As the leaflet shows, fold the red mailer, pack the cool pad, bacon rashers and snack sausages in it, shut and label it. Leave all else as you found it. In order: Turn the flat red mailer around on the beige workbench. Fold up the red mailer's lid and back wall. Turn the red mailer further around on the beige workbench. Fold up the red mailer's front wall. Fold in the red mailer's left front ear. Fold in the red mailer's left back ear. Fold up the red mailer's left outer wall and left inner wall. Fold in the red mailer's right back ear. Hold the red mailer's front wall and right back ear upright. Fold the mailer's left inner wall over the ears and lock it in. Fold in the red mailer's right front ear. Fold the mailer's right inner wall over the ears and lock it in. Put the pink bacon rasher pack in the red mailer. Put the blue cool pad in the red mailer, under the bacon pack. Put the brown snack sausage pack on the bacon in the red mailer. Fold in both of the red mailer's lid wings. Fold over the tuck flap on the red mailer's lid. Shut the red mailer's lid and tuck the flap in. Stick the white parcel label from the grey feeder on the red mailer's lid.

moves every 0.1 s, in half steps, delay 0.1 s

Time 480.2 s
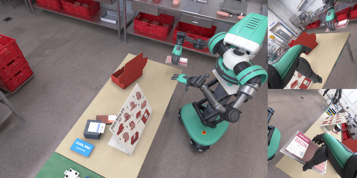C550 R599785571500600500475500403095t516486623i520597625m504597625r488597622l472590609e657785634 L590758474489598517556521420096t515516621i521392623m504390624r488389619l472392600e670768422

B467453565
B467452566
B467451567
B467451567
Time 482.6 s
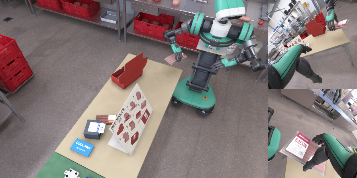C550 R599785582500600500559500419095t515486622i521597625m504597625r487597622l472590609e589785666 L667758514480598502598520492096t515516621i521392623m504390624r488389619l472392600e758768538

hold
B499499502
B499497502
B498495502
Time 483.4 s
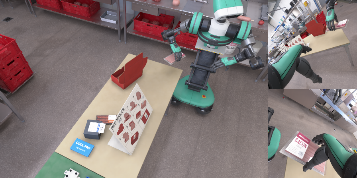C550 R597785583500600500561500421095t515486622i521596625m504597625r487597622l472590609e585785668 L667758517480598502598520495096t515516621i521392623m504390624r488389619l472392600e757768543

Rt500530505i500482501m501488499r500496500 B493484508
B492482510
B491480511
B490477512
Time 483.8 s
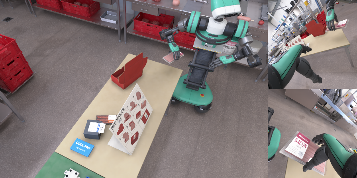C550 R593785586500600500563500422095t515485622i521596626m504596625r487596622l472590609e578785671 L665758521480598501598521497096t515516621i521392623m504390624r488389619l472392600e754768551

B489475512
B488473514
B487472515
B486470516
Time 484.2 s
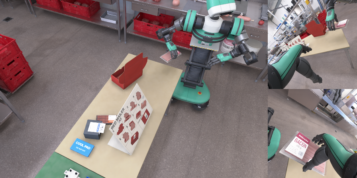C550 R587785591500600500566500425095t515485622i521596626m504596625r487596621l472590609e569785674 L662758529479598500598521501096t515516621i521392623m504390624r488389619l472392600e749768562

B486468517
B485466518
B484464519
B483462519
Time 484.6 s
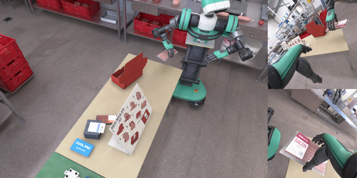C550 R580785596500600500569500428095t515485622i521596626m504596625r487596621l472590609e557785679 L657758538479598500598521506096t515516621i521392623m504390624r488389619l472392600e742768575

Rt501531506m500489500 B483460520
B482459521
B481458522
B481456523
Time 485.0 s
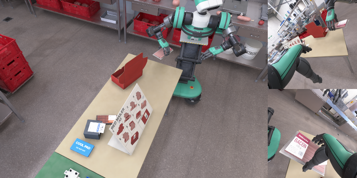C550 R570785602500600500573500432096t516485622i521596626m504596625r487596621l472590609e542785684 L650758548480598498597521511096t515516621i521392623m504390624r488389619l472392600e733768591

B480455524
B480453524
B479452525
B479451526
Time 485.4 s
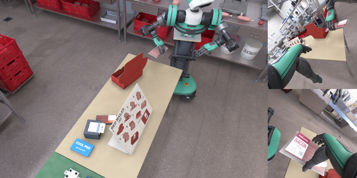C550 R558785608500600500578500437096t516485622i521596626m504596625r487596621l472590609e525785688 L642758560480598497596521518096t515516621i521392623m504390624r488389619l472392600e722768609

B478451526
B478449526
Rt499531506r500496501 B477448527
B477447527
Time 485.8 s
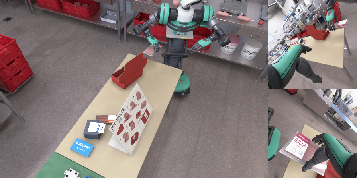C550 R546785614499600500582500443096t516485622i521596626m504596625r487596621l472590609e506785691 L633758572480598495595521525096t515516621i521392623m504390624r488389619l472392600e708768627

B477447527
Rr500497500 B477446528
B477446529
B476445529
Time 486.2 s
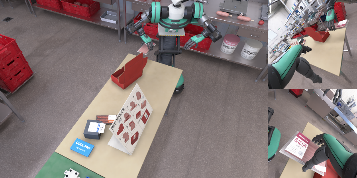C550 R531785619500600500587500450096t516485622i521596626m504596625r487596622l472590609e485785692 L621758584480598494592521533096t515516621i521392623m504390624r488389619l472392600e692768645

B476445529
B476444529
Rt498530506 B476444529
B476444529
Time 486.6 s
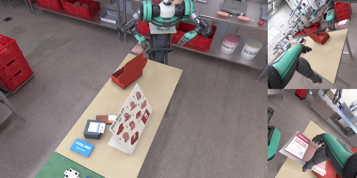C550 R516785623500600500591500458096t516485622i521596626m504596625r487596622l472590609e464785692 L609758596481598492589521540096t515516621i521392623m504390624r488389619l472392600e674768662

B476444529
B476444528
B476445528
B476445529
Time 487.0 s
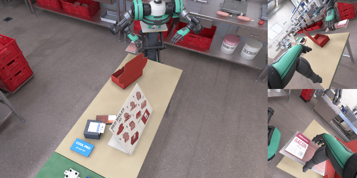C550 R500785626500600500594500465096t515485622i521596626m504596625r487596622l472590609e443785691 L595758607482598491586521547096t515516621i521392623m504390624r488389619l472392600e655768678

B476445529
B476446528
B477447527
B477447528
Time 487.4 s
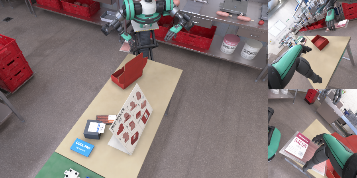C550 R484785627500600500596500473096t515485622i521596626m504596625r487596622l472590609e422785687 L580758616483598489581520554096t515516621i521392623m504390624r488389619l472392600e635768692

B478448527
B478449527
B478449526
B478450526
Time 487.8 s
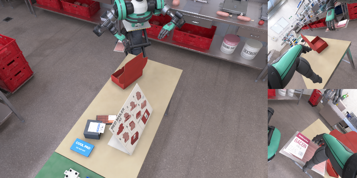C550 R470785627500600500598500481096t515485622i521596626m504596625r487596622l472590609e403785682 L566758623484598488577520561096t515516621i521392623m504390624r488389619l472392600e614768704

B479452525
B480453524
B480454524
B480456523
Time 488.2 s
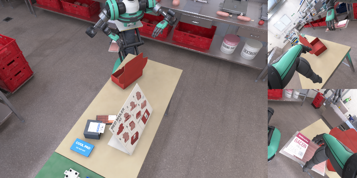C550 R456785626500600500599500487096t515485622i521596626m504596625r487596622l472590609e386785676 L552758629484598487572521566096t515516621i521392623m504390624r488389619l472392600e595768713

B481457523
B482458522
B482460521
Rt500530506i499483501m500489500r501497500 B483462519
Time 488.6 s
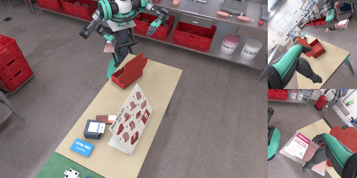C550 R444785625500600500600500494096t515485622i521596626m504596625r487596622l472590609e371785670 L540758634485598486568521570096t515516621i521392623m504390624r488389619l472392600e578768720

B484463519
B485465518
B485467518
B486469516
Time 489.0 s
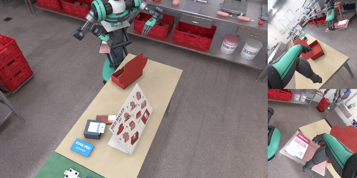C550 R433785623500600500600500499096t516485622i520596626m504596625r488596621l472590609e359785665 L529758637486598485564520574096t515516621i521392623m504390624r488389619l472392600e562768725

B487470515
B488472514
B488474514
B489477512
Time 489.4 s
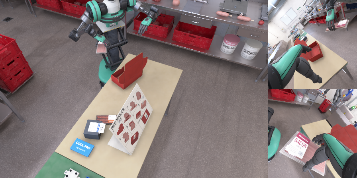C550 R425785621500600500600500504096t516485622i520596626m504596625r488596621l472590609e349785659 L520758639487598484561520577096t515516621i521392623m504390624r488389619l472392600e550768728

B490479511
B492481510
B493483509
B493485508
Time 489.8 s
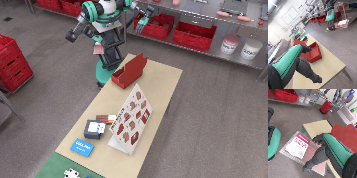C550 R420785619500600500600500507096t516485622i520596626m504596625r488596621l472590609e343785656 L514758641487598484558521579096t515516621i521392623m504390624r488389619l472392600e542768730

B494487507
B495489506
B496492504
B497494503
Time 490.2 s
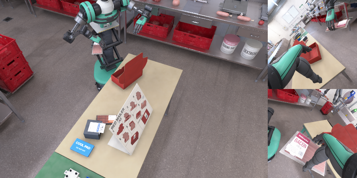C550 R416785618500600500600500509096t516485622i520596626m504596625r488596621l472590609e339785653 L510758642488598484557520580096t515516621i521392623m504390624r488389619l472392600e536768731

Rr500496501
hold
B501498501
B502494501
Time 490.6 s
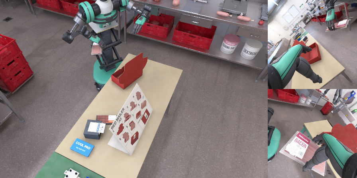C550 R416785618500600500600500509096t516485622i520596626m504596625r487596622l472590609e338786653 L509758641488598484557520580096t515516621i521392623m504390624r488389619l472392600e536768731

Rr500498500 B504490501
B507486501
B509481502
B511477503
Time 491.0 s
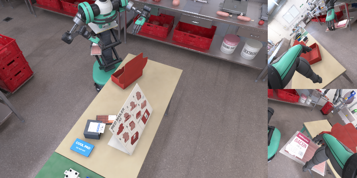C550 R413785614500600500600500509096t516485622i520596625m504596625r487596622l472590609e335785647 L507757638488598483556521580096t515516621i521392623m504390624r488389619l472392600e532768726

B513474504
B515470504
B516466504
B518462504
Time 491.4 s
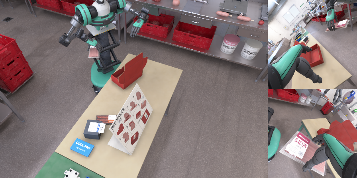C550 R409785603500600500599500511096t516485622i520596625m504596625r487596622l472590609e330785634 L502758628488598483555521581096t515516621i521392623m504390624r488389619l472392600e526768716

B520458505
B522455506
B523452506
B524449506
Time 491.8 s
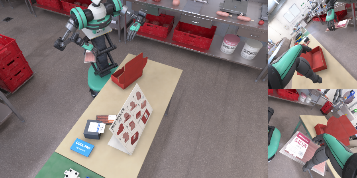C550 R401785585500600500599500512096t516485622i520596625m504596625r487596622l472590609e322785615 L494758612488598483554521581096t515516621i521392623m504390624r488389619l472392600e517768700

B526446507
B528443507
B529440507
B530438508
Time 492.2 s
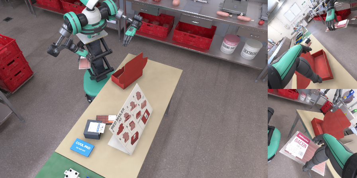C550 R392785563500600500599500514096t516485622i520596625m504596625r487596622l472590609e312785591 L485758591488598483553521582096t515516621i521392623m504390624r488389619l472392600e505768679

B531436508
B532434508
B532433508
B533432508
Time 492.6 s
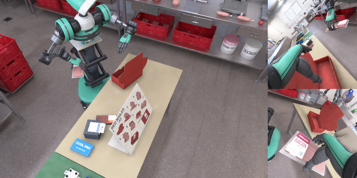C550 R382785536500600500599500516096t516485622i520596625m504596625r487596622l472590609e301785562 L474758567489598483551521584096t515516621i521392623m504390624r488389619l472392600e492768655

B534430508
B535429509
B534428509
B534428509
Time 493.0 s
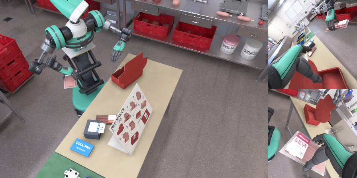C550 R371785507500600500598500519096t516485622i520596625m504596625r487596622l472590609e289785531 L462758540489598483549520585096t515516621i521392623m504390624r488389619l472392600e478768628

B535428509
B535428509
B535428509
Rt499529506i500482501r500497500 B534429509
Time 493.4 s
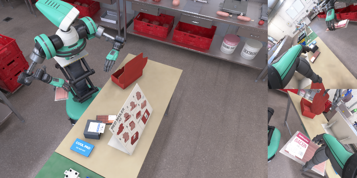C550 R361785477500600500598500521096t516485622i520596625m504596625r487596622l472590609e279785499 L451758512490598482547521586096t515516621i521392623m504390624r488389619l472392600e465768601

B534430508
B533431508
B533433508
B532434508
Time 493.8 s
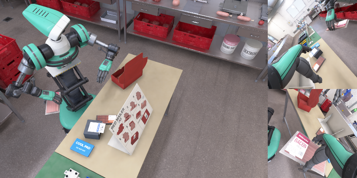C550 R352785448500600500597500523096t516485622i521596626m504596625r487596622l472590609e269785467 L441758485490598482544520587096t515516621i521392623m504390624r488389619l472392600e453768574

B531436508
B530438508
B529440507
B528442507
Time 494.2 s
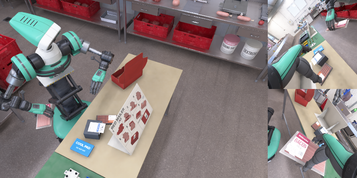C550 R344785421500600500597500526096t516485622i521596626m504596625r487596622l472590609e261785439 L433758460491598482542520588096t515516621i521392623m504390624r488389619l472392600e443768550

B526445507
B525448507
B524451506
B522455505
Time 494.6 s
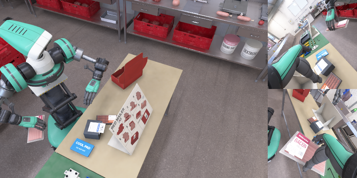C550 R338785397500600500596500528096t516485622i521596626m504596625r487596622l472590609e255785415 L426758438491598482541520589096t515516621i521392623m504390624r488389619l472392600e434768529

B520458505
B518462505
B517465504
B515469503
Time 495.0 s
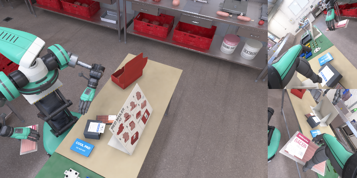C550 R334785380500600500596500529096t516485622i521596626m504596625r487596622l472590609e251786397 L421758422491598482539520590096t515516621i521392623m504390624r488389619l472392600e429768514

B513473503
B511477503
B509481503
B507485502
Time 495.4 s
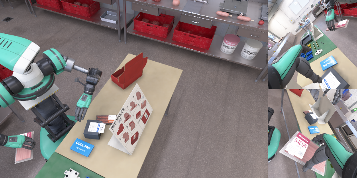C550 R332785368500600500595500530096t516485622i521596626m504596625r487596622l472590609e249785386 L418758411491598482539520590096t515516621i521392623m504390624r488389619l472392600e425768504

B505489501
B503493501
hold
hold
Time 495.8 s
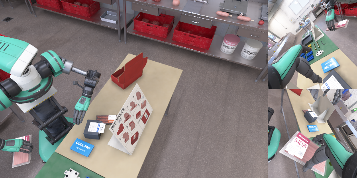C550 R331785364500600500595500530096t516485622i521596626m504596625r487596622l472590609e248786382 L417758407491598482538520590096t515516621i521392623m504390624r488389619l472392600e424768501

hold
hold
hold
L491538475505500497500
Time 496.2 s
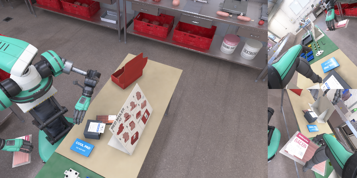C550 R331785365500600500595500530096t516485622i521596626m504596625r487596622l472590609e248786383 L417758408491598481538521590096t515516621i521392623m504390624r488389619l472392600e424768501

L483578454511500495500
L478600443513500494500
L480598442513500494500
L480596442512500493500
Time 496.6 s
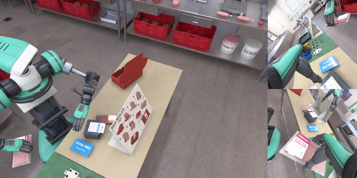C550 R331785365500600500595500530096t516485622i521596626m504596625r487596622l472590609e248785382 L414773399494599489539513591096t515516621i521392623m504390624r488389619l472392600e421773495

L478596443512500493500
L478598443512500493500
L480592446512500493500
L488558465
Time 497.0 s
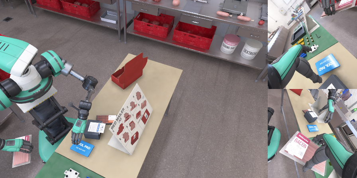C550 R331785365500600500595500530096t516485622i521596626m504596625r487596622l472590609e248785383 L410793388499600498539502592096t515516621i521392623m504390624r488389619l472392600e416776486

L494522487
L500502500500500500500
hold
hold
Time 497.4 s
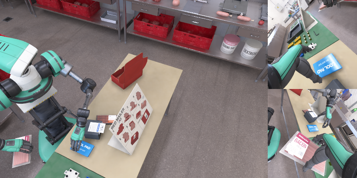C550 R331785365500600500595500530096t516485622i521596626m504596625r487596622l472590609e248785382 L409798385500600500539500592096t515516621i521392623m504390624r488389619l472392600e415776485

hold
hold
hold
L502498499
hold
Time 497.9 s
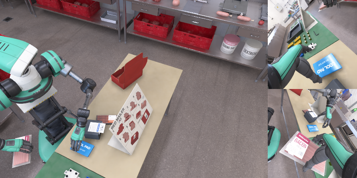C550 R331785365500600500595500530096t516485622i521596626m504596625r487596622l472590609e248786383 L409798385500600500540500592096t515516621i521392623m504390624r488389619l472392600e415776484

hold
hold
L499536498
L497574495
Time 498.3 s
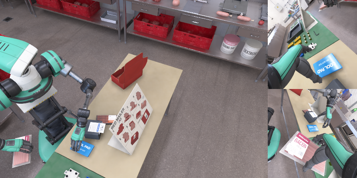C550 R331785365500600500595500530096t516485622i521596626m504596625r487596622l472590609e248785383 L410798384500600500540500592096t515516621i521392623m504390624r488389619l472392600e415777484

L496596498
L499590498
L500586500499500498500
L500576500
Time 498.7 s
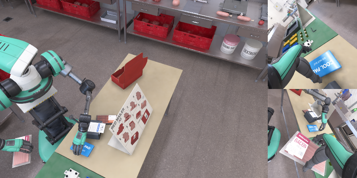C550 R331785365500600500595500530096t516485622i521596626m504596625r487596622l472590609e248786383 L409817383500600501540500592096t515516621i521392623m504390624r488389619l472392600e411783486

L499556503
L499536503
L500518500
L500506500
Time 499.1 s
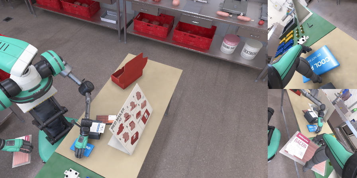C550 R331785365500600500595500530096t516485622i521596626m504596625r487596622l472590609e248786383 L409827384500600500540500592096t515516621i521392623m504390624r488389619l472392600e409786487

hold
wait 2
Lt500498502i500505502m500503502r500502501l500505503
L500500500t500495502i500507502m500506502r500504502l500506504
Lt500494502r500504502
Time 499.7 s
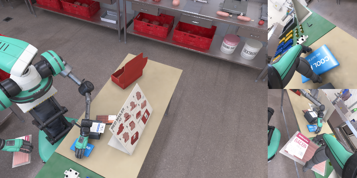C550 R331785365500600500595500530096t516485622i521596626m504596625r487596622l472590609e248785383 L409828383500600500540500592096t515515622i521394624m504391624r488390620l472394601e409786487

L500502500t500497501i500505501m500506501r500504502
Lt499500500i500505500m500505500r500504501l500502501
Lt500502499i500505500m499506500r500506500l500503502
Li500504499
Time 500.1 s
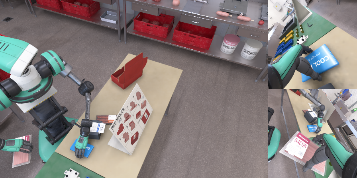C550 R331785365500600500595500530096t516485622i521596626m504596625r487596622l472590609e248785383 L409828383500600500540500592096t515512623i521403626m504395625r488396622l472399604e409786487

Li500504500m500506501r500504500l500501500
Lt500501500i500505500m500507501r500505500l501504502
Lt500501500i500506501r500505500l500505502
Li500501500r500505500l500505502
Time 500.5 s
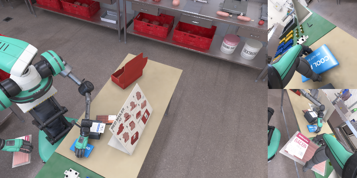C550 R331785365500600500595500530096t516485622i521596626m504596625r487596622l472590609e248786383 L409828383500600499540501592095t515514622i521408625m504399625r488402622l473404607e409786487

Li500499500m500505500r500505500
Lm500505500r500505500l500504502
Lm500505500r500505500l500509501
Lm500506501r500505500l500507501
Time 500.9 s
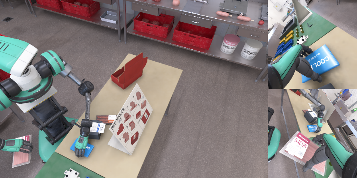C550 R331785365500600500595500530096t516485622i521596626m504596625r487596622l472590609e248786383 L409828383500600499540501592094t515514622i521408625m504403625r488408621l472409609e409786487

Lr499500500
Lm500506501l500504500
Rt498529506i500482501r500496501 Lm500505500r500499500
L501502502m500505500l500504500
